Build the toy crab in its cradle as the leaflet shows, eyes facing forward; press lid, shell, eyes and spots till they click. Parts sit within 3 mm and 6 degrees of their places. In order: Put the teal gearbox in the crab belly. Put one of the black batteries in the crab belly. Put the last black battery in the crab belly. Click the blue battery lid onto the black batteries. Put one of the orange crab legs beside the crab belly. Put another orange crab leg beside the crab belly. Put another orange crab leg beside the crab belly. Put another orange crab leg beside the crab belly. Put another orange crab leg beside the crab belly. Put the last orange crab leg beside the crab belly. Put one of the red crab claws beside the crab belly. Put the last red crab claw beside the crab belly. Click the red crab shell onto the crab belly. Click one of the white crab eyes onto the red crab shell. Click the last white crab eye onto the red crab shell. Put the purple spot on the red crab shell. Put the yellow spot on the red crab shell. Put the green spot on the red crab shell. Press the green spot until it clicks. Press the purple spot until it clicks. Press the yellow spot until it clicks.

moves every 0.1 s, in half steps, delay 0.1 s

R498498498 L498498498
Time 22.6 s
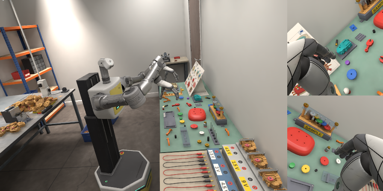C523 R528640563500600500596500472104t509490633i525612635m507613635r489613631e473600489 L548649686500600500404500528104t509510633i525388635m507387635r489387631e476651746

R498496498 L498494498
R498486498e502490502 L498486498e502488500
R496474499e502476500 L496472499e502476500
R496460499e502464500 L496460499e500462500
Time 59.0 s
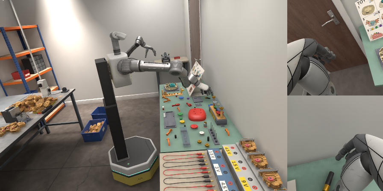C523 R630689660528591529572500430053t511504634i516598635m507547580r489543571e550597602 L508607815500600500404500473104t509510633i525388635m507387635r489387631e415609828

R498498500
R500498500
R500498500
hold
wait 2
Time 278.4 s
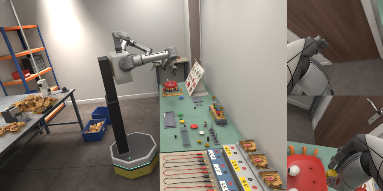C523 R563664767499600499560501580014t516534634i526564635m506565635r489547560e552579664 L525658836500600500410500457104t506538615i525358612m507357613r489357609e436555846

R477504532t501520493
R492516511t501520493
R496540501t501520493
R500544498500500500500t501520493
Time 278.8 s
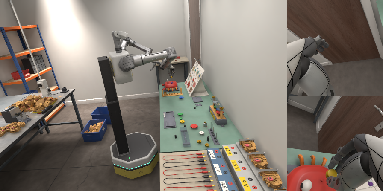C523 R560669772500600500558500581014t516534634i526564635m506565635r489547560e551583668 L525658835500600500410500457104t506538615i525358612m507357613r489357609e436555846

R499534496t501520493
R499520496t501520493
Rt501520493
Rt501520493
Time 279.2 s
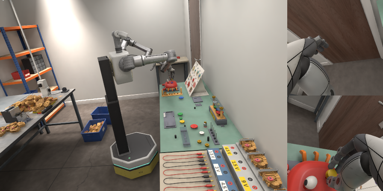C523 R560674772499600499558501582014t516534634i526564635m506565635r489547560e550588669 L525658835500600500410500457104t506538615i525358612m507357613r489357609e436555846

Rt500520493
R498498498t500520493
Rt500520493
Rt500520493
R499502496t500520493
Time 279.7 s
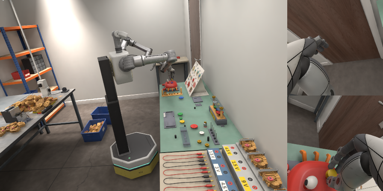C523 R560674772499600500558501582014t516534634i526564635m506565635r489547560e550588669 L525658835500600500410500457104t506538615i525358612m507357613r489357609e436555846

R499506496t500520493
R497508496t500520493
R498506498t500520493
R498506498t500520493
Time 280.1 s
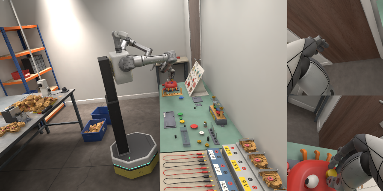C523 R560675772499600500558501582014t516534634i526564635m506565635r489547560e550589669 L525658835500600500410500457104t506538615i525358612m507357613r489357609e436555846

R500506498t500520493
R497506496t500520493
R497508496t500520493
R497512496t500520493
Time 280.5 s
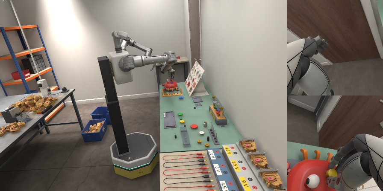C523 R560677772500600500558501582015t516534634i526564635m506565635r489547560e550590669 L525658835500600500410500457104t506538615i525358612m507357613r489357609e436555846

R500510498t500520493m500491497
Rt500520493
Rt500521493m500492497
Rt500521493
Rt500521493
Rt500515496i499493498m500494498
Rt500504499i500498499m500498499
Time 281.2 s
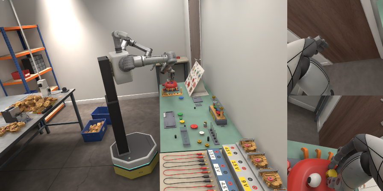C523 R560678772500600500558501582015t516533634i526564635m506565635r489547560e550591669 L525658835500600500410500457104t506538615i525358612m507357613r489357609e436555846

R500504498t500499500i500501500m500501500
hold
Ri500501500m500501500
Rt500500499i500501500m500501500
Rt500498500i500504500m500504500
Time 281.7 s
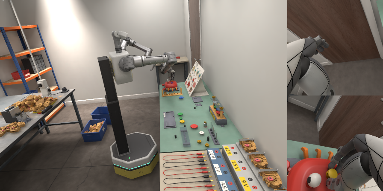C523 R560678772499600500558501582019t515531634i526565635m506566635r489547560e550592669 L525658835500600500410500457104t506538615i525358612m507357613r489357609e436555846

Rt499494500i500509500m500509500r500498504
Rt498490500i500512500m500511500r500499505
Rt498489500i500512500m500512500r500499506
Rt499492500i500509500m500509500r500499506
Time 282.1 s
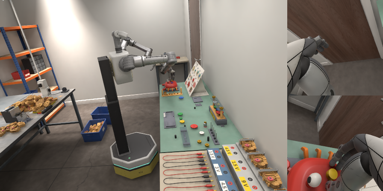C523 R560678772499600500558501582040t514521634i526578635m506578635r489546565e550592669 L525658835500600500410500457104t506538615i525358612m507357613r489357609e436555846

Rt499497500r500499505
Rr500498504
hold
hold
hold
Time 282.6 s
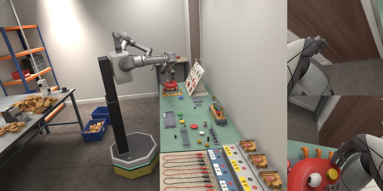C523 R560678772499600500558501582049t513518634i526583635m506583635r489543571e550592669 L525658835500600500410500457104t506538615i525358612m507357613r489357609e436555846

R497496496
R497494496
R498490498
R500480498e499478508
R499468494e502472500
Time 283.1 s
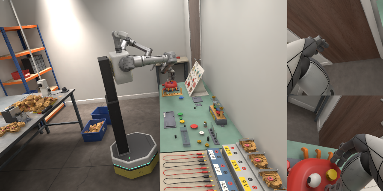C523 R560677772500600500558501582049t513518634i526583635m506583635r489543571e550590669 L525658835500600500410500457104t506538615i525358612m507357613r489357609e436555846

R499452484500504502500e507462493
R499448466500508502500 Le506502499
R504454433500518500500
R506472396500526500500
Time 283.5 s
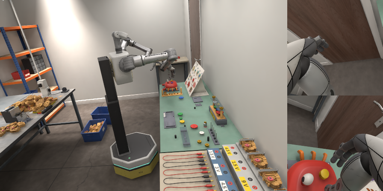C523 R560667766499600500563500578049t513518634i526583635m506583635r489543571e552582662 L525658836500600500410500457104t506538615i525358612m507357613r489357609e436555846

R508490369500534500500e514496399
R508496357500536500500e507496394
R505500353498538500500e503498390
R505500353498538502500e495502389
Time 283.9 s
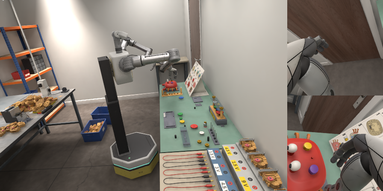C523 R562666738500600501580500560049t513518634i526583635m506583635r489543571e554582639 L525658835500600500410500457104t506538615i525358612m507357613r489357609e436555846

R503500354498540502500e489500390
R503502352498540500500e483498391
R501504350498538500500e473498395
R501500352498538500500e467496394
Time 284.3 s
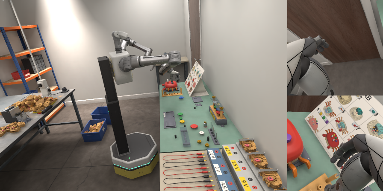C523 R563666709500600501593500536049t513518634i526583635m506583635r489543571e550581616 L525658835500600500410500457104t506538615i525358612m507357613r489357609e436555846

R497502353498538500500e461494395
R495502353498540500500e455492396
R493502351498540500500e447488397
R491502354498538500500e440486402
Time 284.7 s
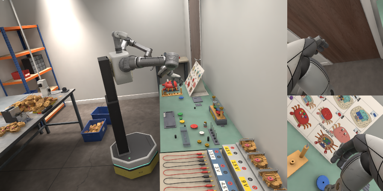C523 R563666683500600502599500513049t513518634i526583635m506583635r489543571e544581599 L525658835500600500410500457104t506538615i525358612m507357613r489357609e435555846

R489502354498538502500e432482405
R487500354498540502500e425484407
R483500353498540500500e420478413
R481502353498538500500e415474424
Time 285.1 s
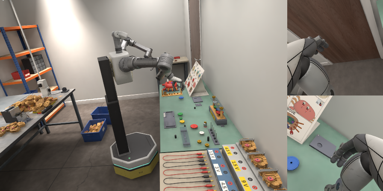C523 R560666649500600501598501482049t513518634i526583635m506583635r489543571e525576574 L525658835500600500410500457104t506538615i525358612m507357613r489357609e436555846

R481504357498538500500
R480512357498538500500
R478532358498538500500
R478554358498538500500
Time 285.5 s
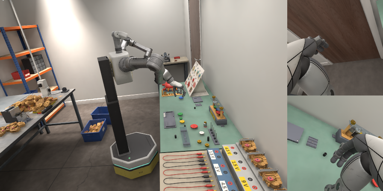C523 R557668624500600501591501459049t513518634i526583635m506583635r489543571e511572563 L525658835500600500410500457104t506538615i525358612m507357613r489357609e436555846

R476578358498538500500
R476588360500538500500e473510486
R476576374500534500500
R480552396498528498500
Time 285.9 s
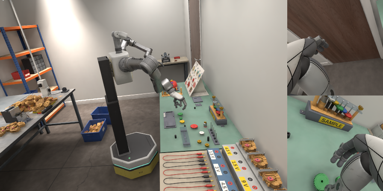C523 R552685592500600501576501434049t513518634i526583635m506583635r489543571e499572556 L525658835500600500410500457104t506538615i525358612m507357613r489357609e436555846

R485526431498520498500
R490508463
R496500488500504500500
R498498498
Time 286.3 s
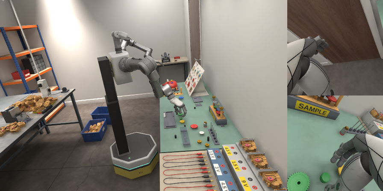C523 R550689582500600501569500428049t513518634i526583635m506583635r489543571e496572555 L525658835500600500410500457104t506538615i525358612m507357613r489357609e436555846

hold
hold
hold
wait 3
R498504502t500503500i499498500m500498500
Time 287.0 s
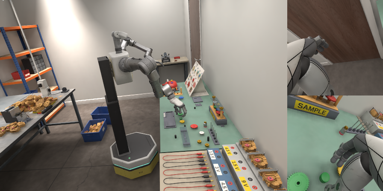C523 R550689582500600501569500427049t513518634i526583635m506583635r489543571e496572555 L525658835500600500410500457104t506538615i525358612m507357613r489357609e436555846

R498510502t501505500i499495500m500495500
R500518502t501505500i500495500
R500522502498500500500t501504500i500495500m500495500
R498524502t501504500i500496500m500495500
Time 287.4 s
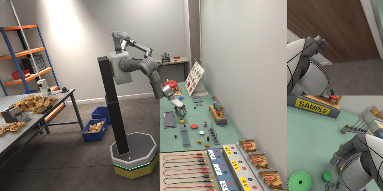C523 R550692583500600501569500427039t514523634i526578635m506579635r489543571e498574555 L525658835500600500410500457104t506538615i525358612m507357613r489357609e436555846

R498522500i500496500m500495500
R498516500t501503500i500496500m501495500
R498510500t501503500i500496500m501495500
R498506500t501503500i500496500m500495500
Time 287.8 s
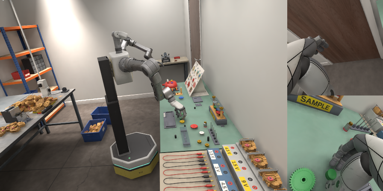C523 R550696583500600500569500428029t515527634i525572635m507572635r489543571e501578556 L525658835500600500410500457104t506538615i525358612m507357613r489357609e436555846

Rt501504500i500495500m500495500
Ri500495500m500495500
Rt501504500i500495500m500495500
Rt500501500i500495500m500498500
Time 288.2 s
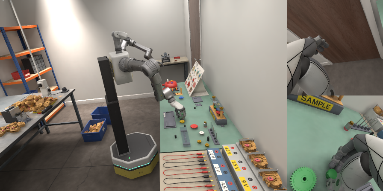C523 R550697583500600500569500427020t515530634i525567635m507567636r489543571e501578556 L525658835500600500410500457104t506538615i525358612m507357613r489357609e436555846

Rt500499500i500495500m500500499
Rt500504499i500499499m500497499
Rt501513497i499496498m499494498r500501498
R498496498t501512497i499498498r500500497
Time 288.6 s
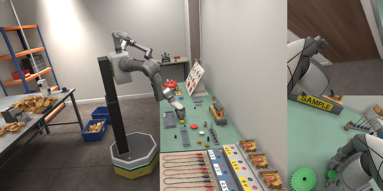C523 R550697583500600500569500427019t515530634i526564635m507565635r489543571e501578556 L525658835500600500410500457104t506538615i525358612m507357613r489357609e436555846

R498490498t501513497i499495499m500494498r500500497
R498478502t501513496i499494498m500493497r500500497
R502452512500498500500t501514496i499493498m500492497r500500497
R504424528500496500500t501514497r500500497
